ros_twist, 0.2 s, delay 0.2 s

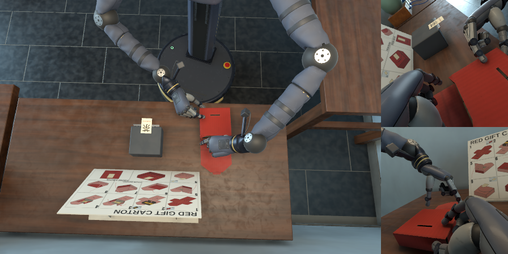R 456 175 38, -3 85 -52, 88 28 39, 19, tips 16 24 125, 16 73 126, 6 44 70, -10 41 62, -22 40 56. L 563 270 46, -10 -3 -99, -37 93 1, 72, tips 15 12 123, 15 -106 124, 6 -44 74, -10 -40 66, -21 -39 60. Camera 777 234 1075, -23 -8 -97, -33 94 0

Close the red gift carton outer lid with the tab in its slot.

right_twist: {linear: {x: 0.000, y: 0.000, z: 0.000}, angular: {x: 0.00, y: 0.00, z: 0.00}}
right_gripper: {position: 0.004}
right_thumb: {thumb_x: -0.005, thumb_y: -0.018, thumb_z: 0.005}
right_index: {index_x: -0.005, index_y: 0.019, index_z: 0.005}
right_middle: {middle_x: 0.000, middle_y: 0.000, middle_z: 0.000}
right_ring: {ring_x: -0.001, ring_y: 0.007, ring_z: -0.004}
right_little: {little_x: 0.000, little_y: 0.000, little_z: 0.000}
left_twist: {linear: {x: 0.044, y: 0.015, z: 0.020}, angular: {x: -0.23, y: -0.17, z: 0.45}}
left_gripper: {position: 0.046}
left_thumb: {thumb_x: 0.000, thumb_y: -0.027, thumb_z: -0.012}
left_index: {index_x: 0.000, index_y: 0.030, index_z: -0.026}
left_middle: {middle_x: 0.000, middle_y: 0.000, middle_z: 0.000}
left_ring: {ring_x: 0.000, ring_y: 0.000, ring_z: 0.000}
left_little: {little_x: 0.000, little_y: 0.000, little_z: 0.000}
